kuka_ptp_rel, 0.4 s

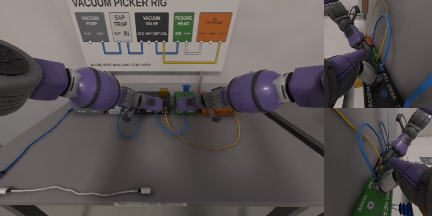R joints 146 26 -141 72 27 15 26, 744 -108 52, 76 1 -65, -1 100 0, 0, tips 16 37 123, 17 58 125, 7 45 62, -10 43 56. L joints 147 15 -144 71 46 11 16, 744 33 52, 76 -1 -65, 1 100 0, 0, tips 16 -37 123, 17 -59 125, 6 -45 63, -11 -43 56. Torso joints 273. Base. Head 0 31. Camera 211 0 379, 86 0 -51, 0 -100 0

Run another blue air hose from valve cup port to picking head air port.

R: PTP_REL {A1 -0.46, A2 -0.34, A3 0.08, A4 -1.05, A5 -0.46, A6 0.51, A7 0.52}
R: SET_thumb({thumb_x 2.0, thumb_y 1.4, thumb_z -1.1})
R: SET_index({index_x 0.0, index_y 1.1, index_z 0.9})
L: PTP_REL {A1 -0.66, A2 0.10, A3 0.92, A4 -0.93, A5 -3.98, A6 -0.02, A7 3.35}
L: SET_thumb({thumb_x 2.2, thumb_y -0.7, thumb_z -0.3})
SET_torso({t1 1.0})
